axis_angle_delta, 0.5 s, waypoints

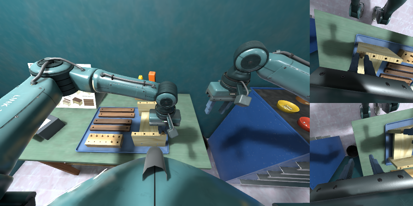R 377 -237 249, 1 0 -100, -1 100 0, 46. L 343 -37 153, 1 -1 -100, 3 100 -1, 16. Base. Head 0 45. Camera 111 0 559, 71 0 -71, 0 -100 0

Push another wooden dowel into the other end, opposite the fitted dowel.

left position: 0.0 0.0 1.3; rotation: -0.57 0.76 -0.31 0.1
base: 0.0 0.0 0.0
